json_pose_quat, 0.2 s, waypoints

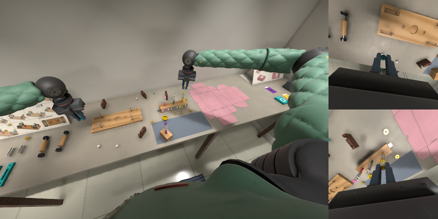R 701 -358 200, 0 0 -100, -43 -90 0, 13. L 614 305 207, 0 0 -100, 0 -100 0, 14. Base. Head -17 49. Camera 136 -24 696, 62 -20 -76, -30 -95 0
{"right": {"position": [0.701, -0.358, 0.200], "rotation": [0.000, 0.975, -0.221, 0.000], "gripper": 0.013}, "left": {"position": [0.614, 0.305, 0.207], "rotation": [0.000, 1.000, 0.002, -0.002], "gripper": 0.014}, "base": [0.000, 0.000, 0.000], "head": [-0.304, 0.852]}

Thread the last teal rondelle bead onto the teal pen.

{"right": {"position": [0.702, -0.357, 0.200], "rotation": [0.001, 0.976, -0.217, 0.001], "gripper": 0.008}, "left": {"position": [0.615, 0.306, 0.207], "rotation": [0.002, 1.000, -0.003, 0.000], "gripper": 0.009}, "head": [-0.289, 0.850]}
